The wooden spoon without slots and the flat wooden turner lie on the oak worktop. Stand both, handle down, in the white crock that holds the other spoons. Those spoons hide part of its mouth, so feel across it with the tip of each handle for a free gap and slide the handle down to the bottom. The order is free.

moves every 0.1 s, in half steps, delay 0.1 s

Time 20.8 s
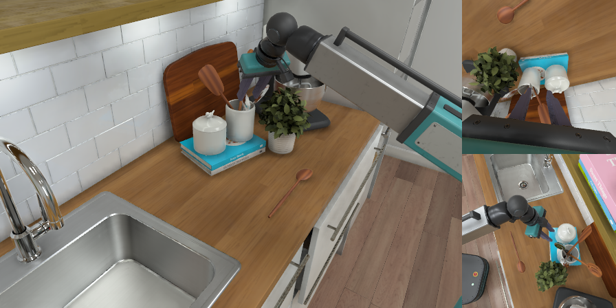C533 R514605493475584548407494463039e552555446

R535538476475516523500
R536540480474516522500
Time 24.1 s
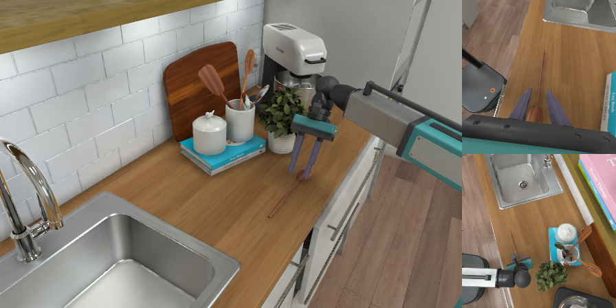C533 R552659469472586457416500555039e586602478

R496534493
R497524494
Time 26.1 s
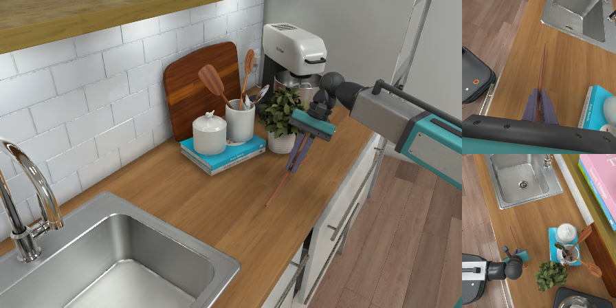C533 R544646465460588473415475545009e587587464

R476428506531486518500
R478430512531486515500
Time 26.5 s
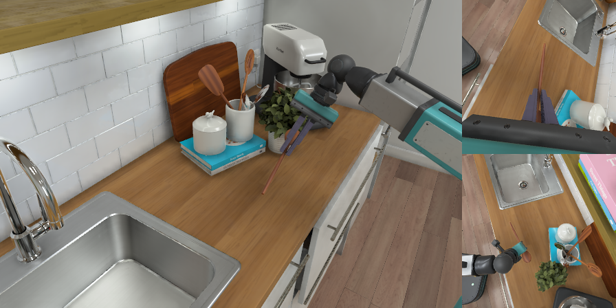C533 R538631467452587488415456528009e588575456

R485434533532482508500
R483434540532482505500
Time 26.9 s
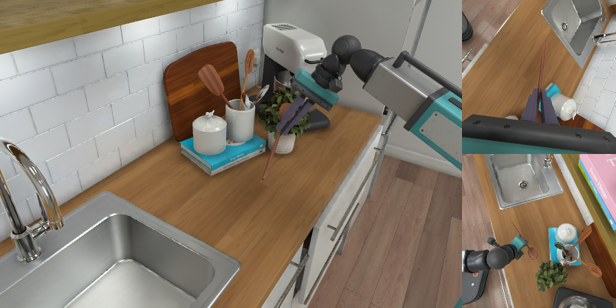C533 R535616475448585502415448505009e586563456

R471428566532480505500
R462426568531482504500
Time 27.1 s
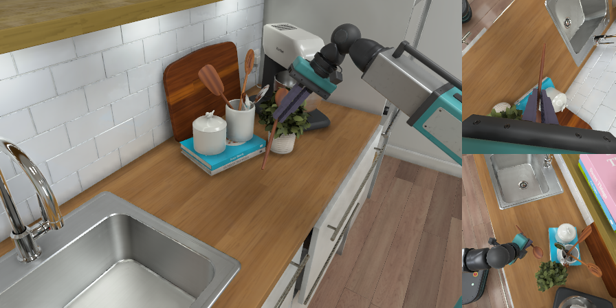C533 R532609481446584508416446492009e584558459

R455428572532482505500
R447428572531484507500
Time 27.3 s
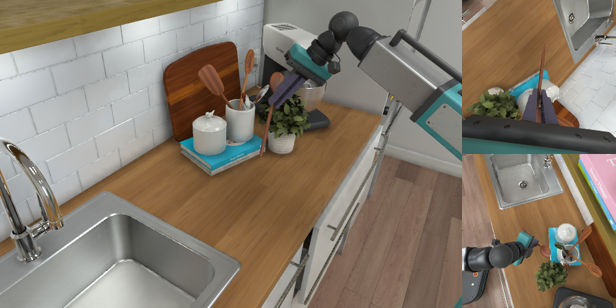C533 R527601488444582514418447480009e581552463

R444430572531484507500
R438434569532484505500
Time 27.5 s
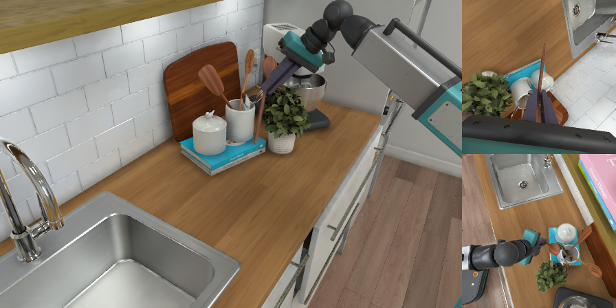C533 R522593496441579519420448469009e577547467

R436438566534486504500
R436444563535486503500
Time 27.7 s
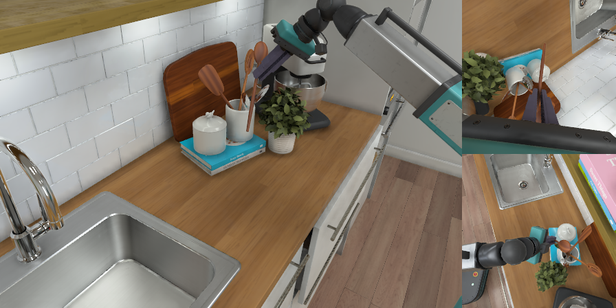C533 R515586504439575525423451458009e572543470

R439452560535486500500
R444462555533486497500
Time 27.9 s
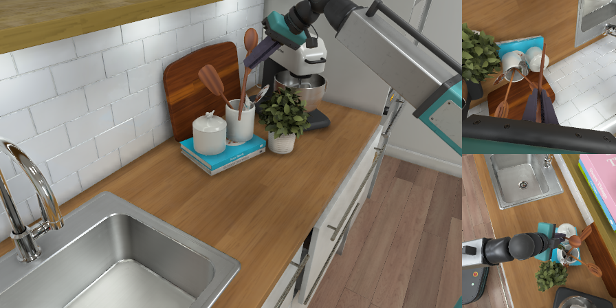C533 R508581510437571531426457448009e566540473

R453472549533486494500
R460482543534486490500
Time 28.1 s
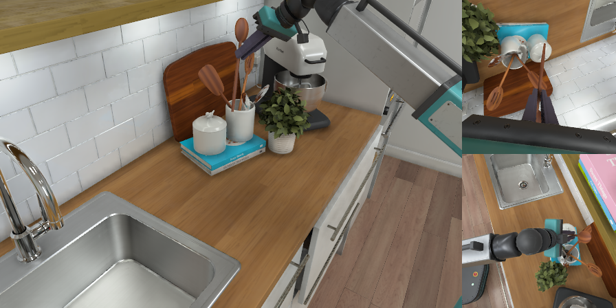C533 R502577516437569536428465440009e561539475

R469492537533488485500
R481504532530488483500
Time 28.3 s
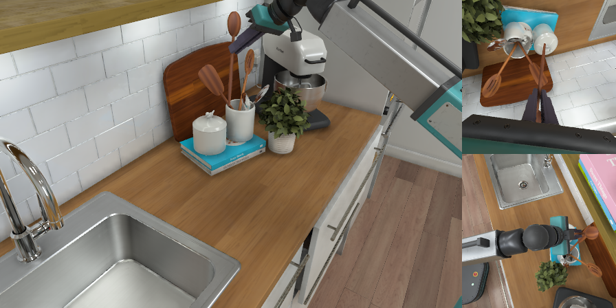C533 R498575520438567541430477432009e557539475

R492512527529488481500
R502518520526490481500
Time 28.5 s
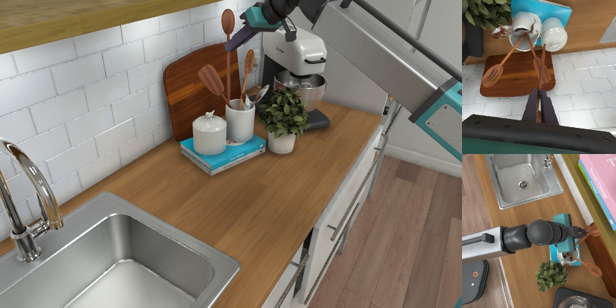C533 R496576524440566546432489427009e554540476

R508520512522492482500
R511518503515494486500
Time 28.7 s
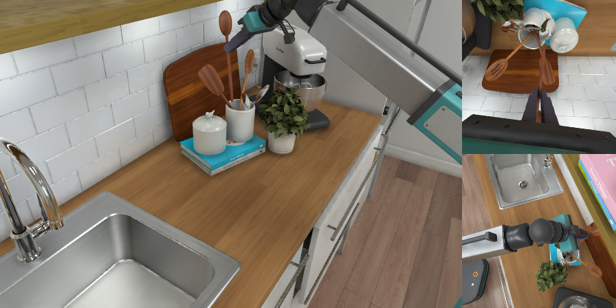C533 R497578526443566550435501424009e553542474

R513512499510496490500
R510508499
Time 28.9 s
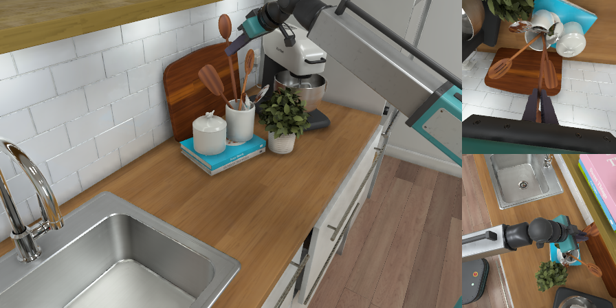C533 R498580526445566552437508423009e553544473

R506504497503500500500
hold
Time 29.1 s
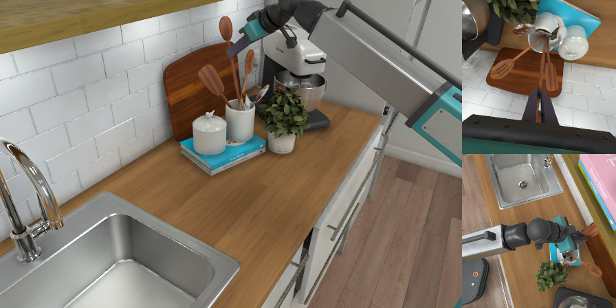C533 R499581525446565553437510423009e554545473

hold
R500500500
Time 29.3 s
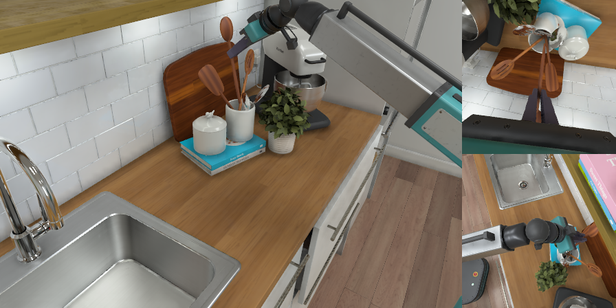C533 R499581525445565553437510423009e554545472

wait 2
R497502497
R493504496
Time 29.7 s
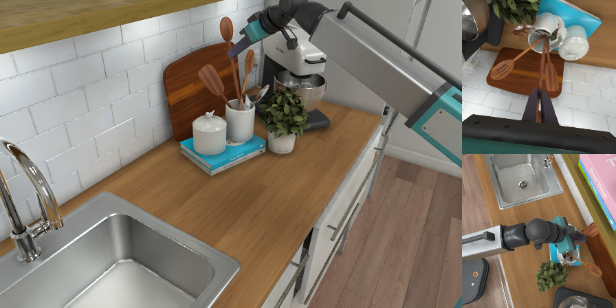C533 R499581525445565553437510423009e554545472

R490506495
R492506494
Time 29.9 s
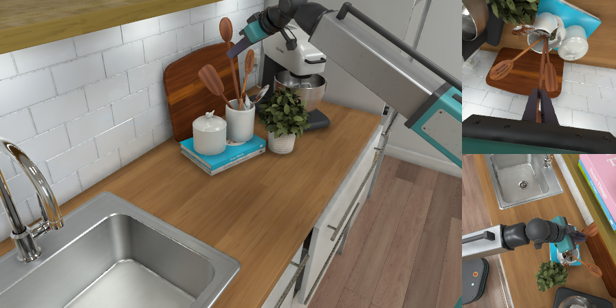C533 R498582525445565553437510423009e553546472

R493508496
R494508497
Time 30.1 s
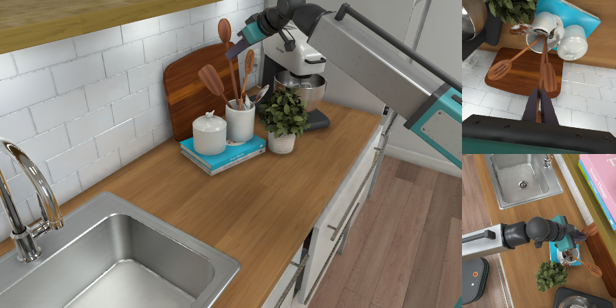C533 R497582524445565553437510423009e552546471

R494510497
R497510497
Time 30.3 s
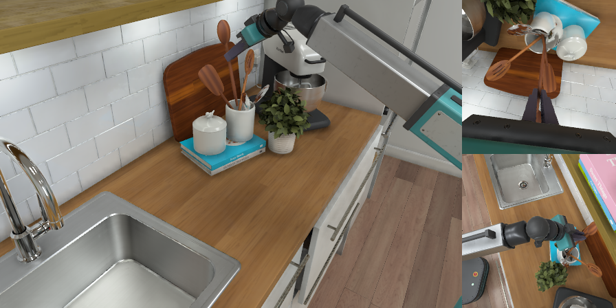C533 R497583524445565553437510423009e552547471

R499510496
R500510497
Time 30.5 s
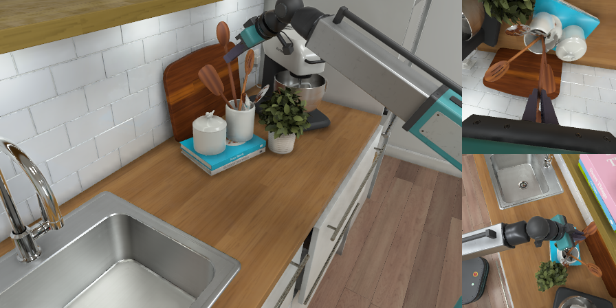C533 R497585524445565553437510423009e552548471

R500510497
R500510497
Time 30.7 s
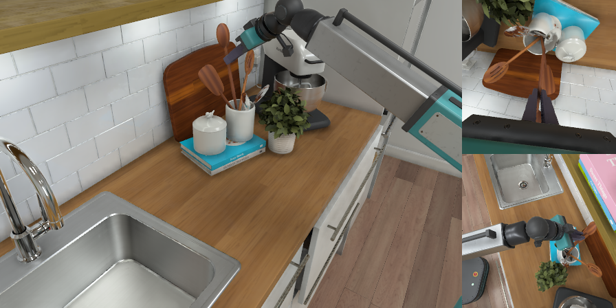C533 R497586523445565553437510423009e552549470

R502510496501500499500
R502510496
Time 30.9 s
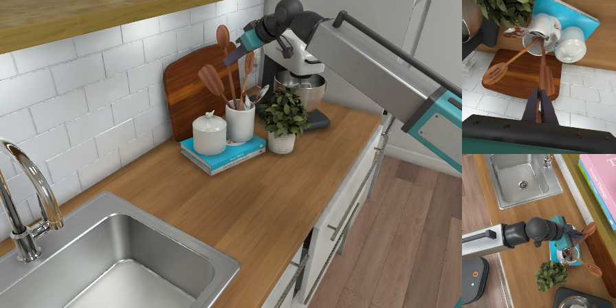C533 R497587523445565553437510423009e552550470

R500510497
R500510497
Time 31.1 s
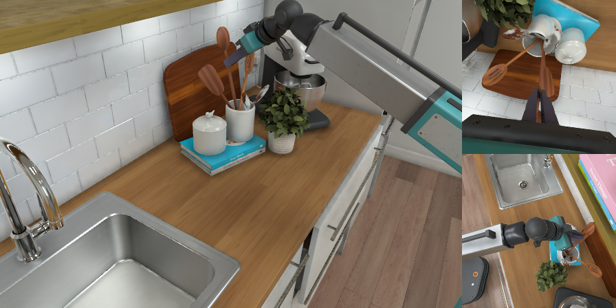C533 R497588522446565554437511423009e552551469

R500512497501500499500
R502512496
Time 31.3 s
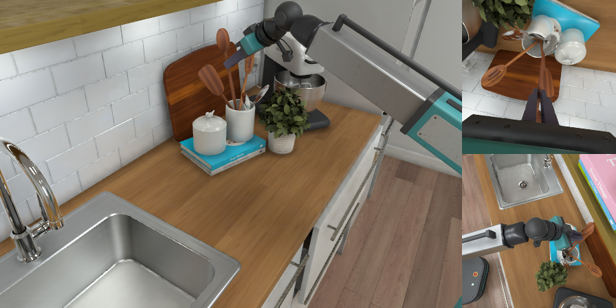C533 R497589522446565554437511423009e552552469

R502510496
R500510497
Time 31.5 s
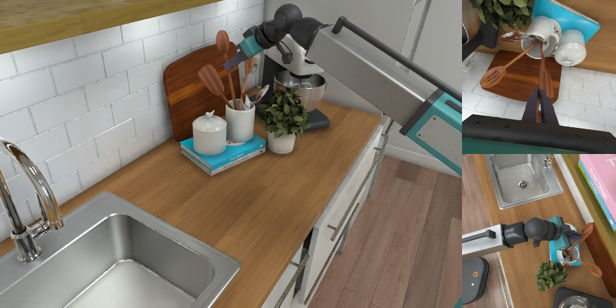C533 R497591522446565554437511423009e552554468

R500510497501500499500
R501510499
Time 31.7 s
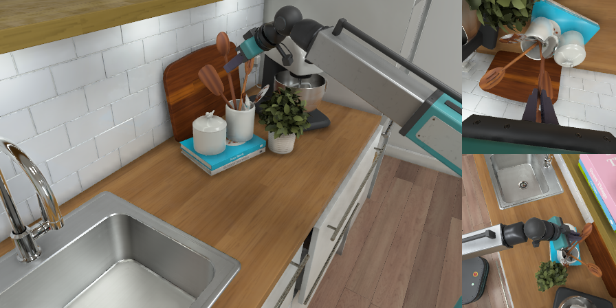C533 R497592521446565554437512423009e552555468

R501510499501500499500
R501510499
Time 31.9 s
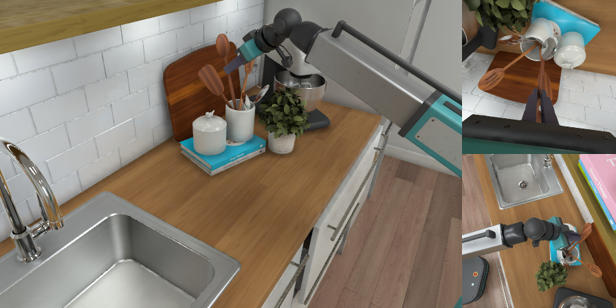C533 R497593521447565554437512423009e552556467

R500510497501500499500
R500512497
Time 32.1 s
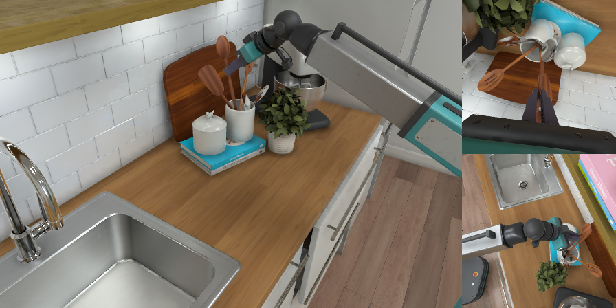C533 R497594521447565555437513423009e552557467

R501512499501500499500
R501512499
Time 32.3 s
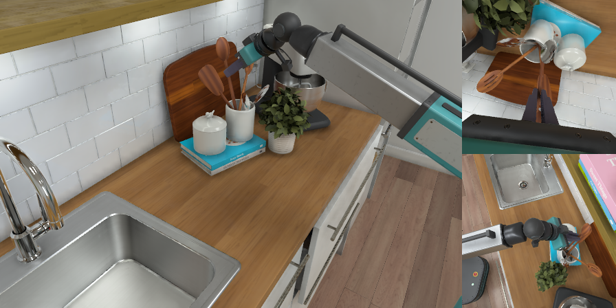C533 R497595521447565555437514423009e552558466

R501512499501500499500
R500510497
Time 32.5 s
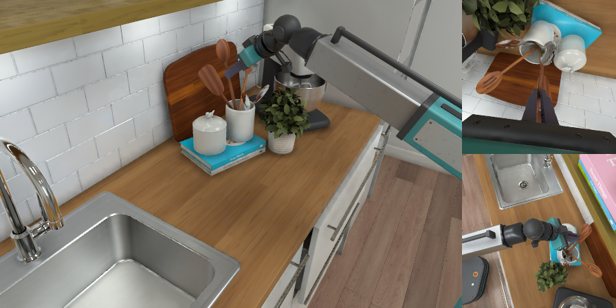C533 R497597521447565555437514424009e552559466

R499510499501500499500
R500510500
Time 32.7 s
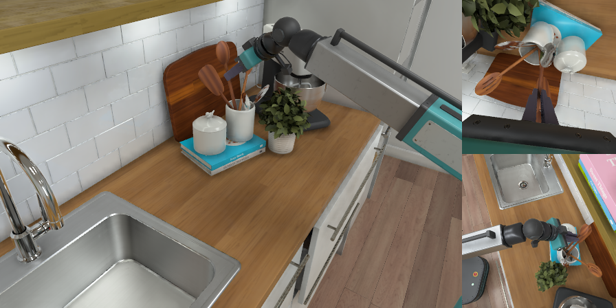C533 R497598520448565556437515424009e551560466

R500512500501500499500
R501512499
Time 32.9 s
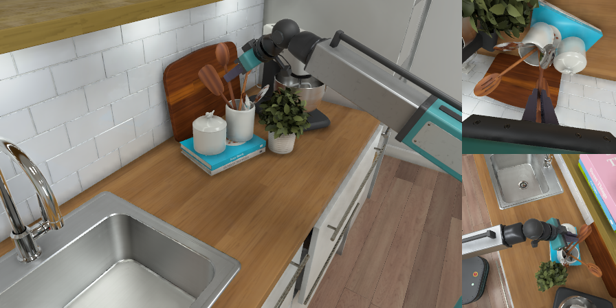C533 R497599520448565556437516424009e551561466

R501510499500500497500
R500510500
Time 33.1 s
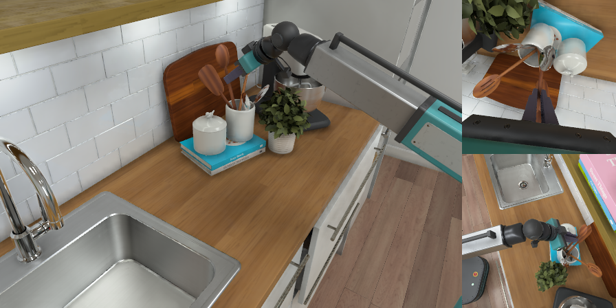C533 R497600520448565556437516424009e551562465

R500510500501500499500
R500512500501500499500
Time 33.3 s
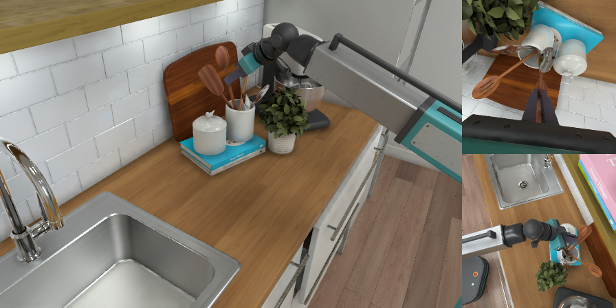C533 R497602520449565556438517424009e551563465

R501512499501500499500
R500512500501500499500
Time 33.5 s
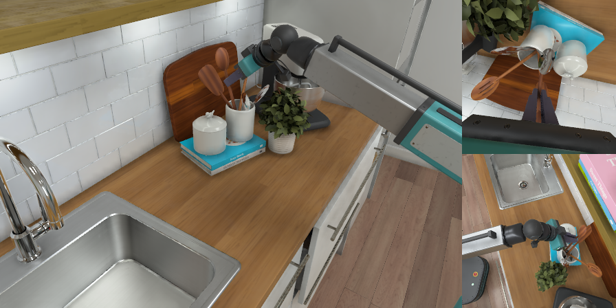C533 R497603520449565556438518424009e551564465

R500512500501500499500
R500512500500500497500
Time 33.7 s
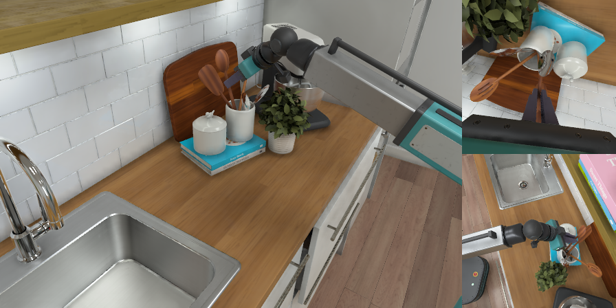C533 R497604520450565557438518424009e551566465

R500510500500500497500
R500510500503500497500
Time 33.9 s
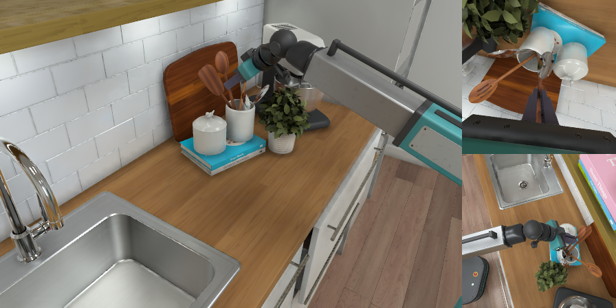C533 R497605520450566557438519424009e550566465

R500510500
R500510500501500499500
